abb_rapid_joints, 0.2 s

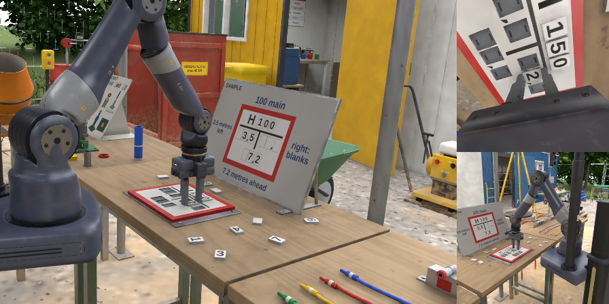R joints -24 43 99 0 37 -84, 432 169 27, 0 1 -100, 95 30 0, 35. Torso joints 516. Base. Camera 70 -1060 486, 34 91 -24, 94 -34 6
MoveAbsJ [-24.2,43.3,99.4,0.5,37.0,-83.6], vmax, fine, tool0;
g_MoveTo 34.7;
Set_torso [515.7];
Set_base [0.0,0.0,0.0];

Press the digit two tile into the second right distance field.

MoveAbsJ [-24.2,43.0,99.6,0.4,37.1,-83.5], vmax, fine, tool0;
g_MoveTo 49.7;
Set_base [0.1,0.0,0.0];
